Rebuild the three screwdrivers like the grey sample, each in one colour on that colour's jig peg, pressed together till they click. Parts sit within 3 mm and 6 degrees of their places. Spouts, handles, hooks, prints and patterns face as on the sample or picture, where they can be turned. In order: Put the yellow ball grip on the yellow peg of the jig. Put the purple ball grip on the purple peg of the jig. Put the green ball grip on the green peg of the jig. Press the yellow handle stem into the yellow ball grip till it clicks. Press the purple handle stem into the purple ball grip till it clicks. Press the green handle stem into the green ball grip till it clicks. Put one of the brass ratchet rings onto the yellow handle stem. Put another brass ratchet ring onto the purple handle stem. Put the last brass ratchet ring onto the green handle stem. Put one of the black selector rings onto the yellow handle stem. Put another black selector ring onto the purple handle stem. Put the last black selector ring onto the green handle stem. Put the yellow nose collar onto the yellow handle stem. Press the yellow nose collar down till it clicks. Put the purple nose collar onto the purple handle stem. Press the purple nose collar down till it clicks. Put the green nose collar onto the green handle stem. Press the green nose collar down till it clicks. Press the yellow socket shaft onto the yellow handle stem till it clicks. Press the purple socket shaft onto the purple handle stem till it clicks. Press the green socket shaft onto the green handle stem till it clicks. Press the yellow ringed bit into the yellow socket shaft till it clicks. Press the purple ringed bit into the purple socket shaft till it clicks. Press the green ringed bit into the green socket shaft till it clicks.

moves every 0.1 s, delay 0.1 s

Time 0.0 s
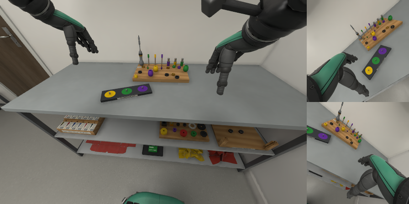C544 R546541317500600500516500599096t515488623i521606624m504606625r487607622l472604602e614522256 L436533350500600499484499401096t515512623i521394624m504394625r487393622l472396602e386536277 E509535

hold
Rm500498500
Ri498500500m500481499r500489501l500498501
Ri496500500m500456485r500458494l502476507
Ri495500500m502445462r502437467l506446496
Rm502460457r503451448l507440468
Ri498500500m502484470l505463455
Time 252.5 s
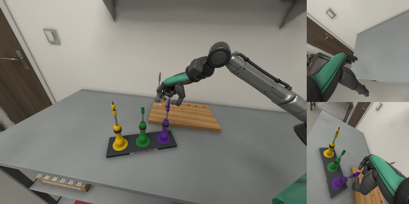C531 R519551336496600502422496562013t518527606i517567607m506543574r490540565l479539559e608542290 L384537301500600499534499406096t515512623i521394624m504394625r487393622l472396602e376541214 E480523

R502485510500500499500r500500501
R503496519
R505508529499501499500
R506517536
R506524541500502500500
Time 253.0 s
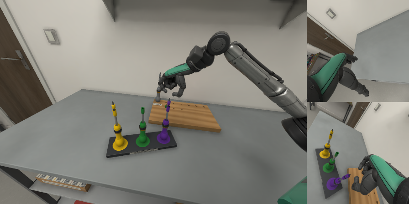C531 R520548345498600501422497563013t518527606i517567607m506543574r490540566l479539560e604543294 L384537301500600499534499406096t515512623i521394624m504394625r487393622l472396602e376541214 E480523

R506529544500502499500
R507533545500503499500
R507534545
R507534544500502499500
R507534544500503499500e484507511
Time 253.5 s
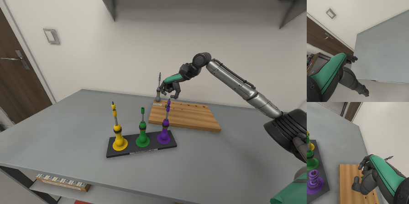C531 R524564369498600500424499566013t518527606i517567607m506543574r490540566l479539560e597549299 L384537301500600499534499406096t515512623i521394624m504394625r487393622l472396602e376541214 E480523

R506535543501503499500
R507535543501503499500
R507535542
R506534540500502499500
R505531534
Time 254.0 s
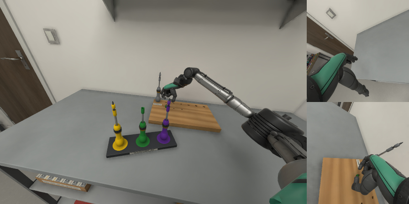C531 R527581389500600499427500568013t518527606i517567607m506543574r490540566l479539560e587552305 L384537301500600499534499406096t515512623i521394624m504394625r487393622l472396602e376541214 E480523

R503525526
R502517515
R501510507
R501505502
R500501501
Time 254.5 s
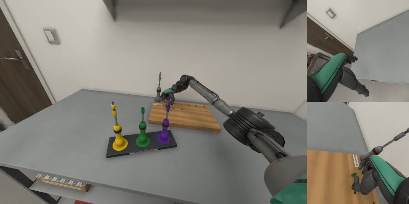C531 R529593401500600499428501569013t518527606i517567607m506543574r490540566l479539560e577554309 L384537301500600499534499406096t515512623i521394624m504394625r487393622l472396602e376541214 E480523

hold
hold
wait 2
R500503500
R499508501
R499512501
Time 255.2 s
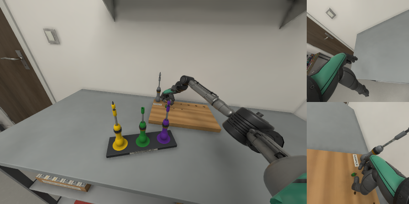C531 R529594401500600499428501569013t518527606i517567607m506543574r490540566l479539560e577554309 L384537301500600499534499406096t515512623i521394624m504394625r487393622l472396602e376541214 E480523

R500513500
R500511500
R500508500
hold
hold
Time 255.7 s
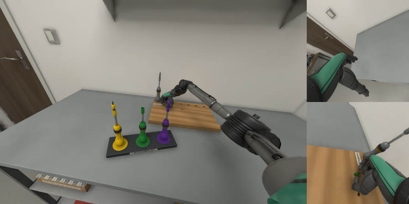C531 R529600402500600499428501569013t518527606i517567607m506543574r490540566l479539560e576557309 L384537301500600499534499406096t515512623i521394624m504394625r487393622l472396602e376541214 E480523

hold
R501500500t500505500i501495500
R501501500
Ri500495500
Rt500502500i500495500
Ri500495500
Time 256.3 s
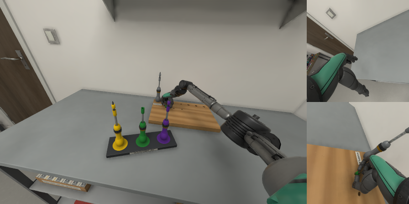C531 R529600402500600499428501569006t518532606i518561608m506543574r490540566l479539560e576557309 L384537301500600499534499406096t515512623i521394624m504394625r487393622l472396602e376541214 E480523

Rt500502500i501495500
Rt500503500i501495500
Rt500500499i500499499
R500496499t500502498i500497498m500500498r500501498l500500498
R500492499t501505497i501495497m500500497r500500497l501500497
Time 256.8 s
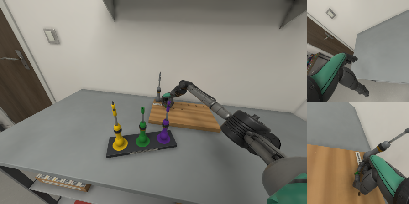C531 R529600402500600499428501569003t517533607i519557608m507543574r490540566l479539560e576557309 L384537301500600499534499406096t515512623i521394624m504394625r487393622l472396602e376541214 E480523

R500485500m500500497r500500497
R499482499t501506498i501494497m500500497r500500497l501501497
R497483493i501493497m500500497r500500497
R494486486m500500497r500500497l500500498
R490484479m500500497r500500497l500500498e519496493
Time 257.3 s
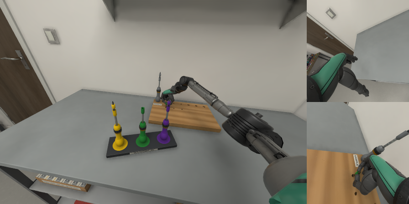C531 R529594400500600499428501569001t518534606i518557608m507544569r490540561l479540555e577555308 L384537301500600499534499406096t515512623i521394624m504394625r487393622l472396602e376541214 E480523

R487480472
R483475465500500501500m500500497r500501497l500501498
R481472461
R480470459500500501500
R479469459m500501498r499501499l500501499
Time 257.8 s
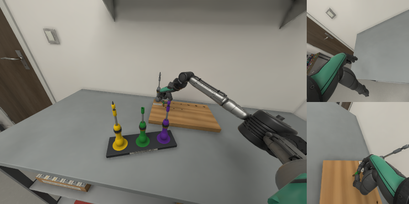C531 R521582385500600500428500570001t518534606i519557608m507544565r490541557l479541553e588553304 L384537301500600499534499406096t515512623i521394624m504394625r487393622l472396602e376541214 E480523

R479469459500501501500
R480469459
R480470458500500501500r500502499l500500499
R479470458
R479469458500500500500
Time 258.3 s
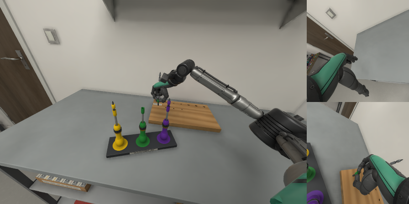C531 R509565361499600502429498570002t518534606i519557608m507545563r490543556l478542551e593549302 L384537301500600499534499406096t515512623i521394624m504394625r487393622l472396602e376541214 E480523

R479470458500500500500e494488505
R479472458500500501500
R480474459
R482478464
R485484470
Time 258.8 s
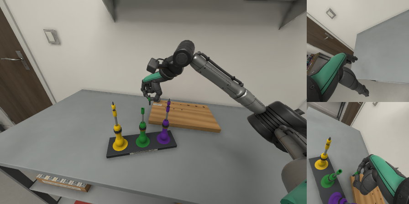C531 R499552341498600503429497571002t518534606i519557608m507545563r490543556l478541551e590545304 L384538301500600499534499406096t515512623i521394624m504394625r487393622l472396602e376541214 E480523

R489492479
R494498487
R498500494
hold
R500500500
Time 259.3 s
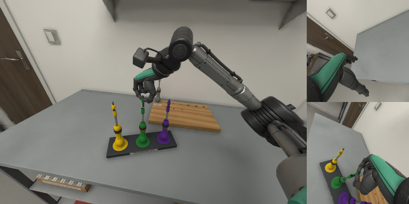C531 R494548331498600503429497571002t518534606i519557608m507545563r490543556l478541551e586543307 L384538301500600499534499406096t515512623i521394624m504394625r487393622l472396602e376541214 E480523

hold
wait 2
R500500500500500502500
R500501500501500504500
R500502500501500504500
R500504500
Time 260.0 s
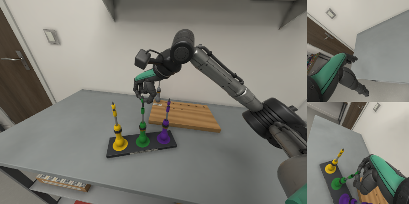C531 R493549331494600503429494570002t518534606i519557608m507545563r490543556l478541551e588544306 L384537301500600499534499406096t515512623i521394624m504394625r487393622l472396602e376541214 E480523

R500505500500500501500
R500505500
R500504500
R500505499
R500505499
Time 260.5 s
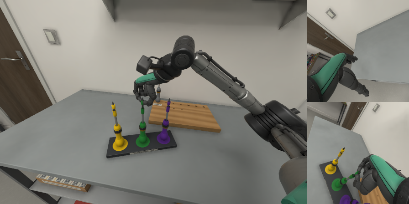C531 R493552331493600503429493570002t518534606i519557608m507545563r490543556l478541551e589545305 L384537301500600499534499406096t515512623i521394624m504394625r487393622l472396602e376541214 E480523

R500505500
R500504500
hold
hold
hold
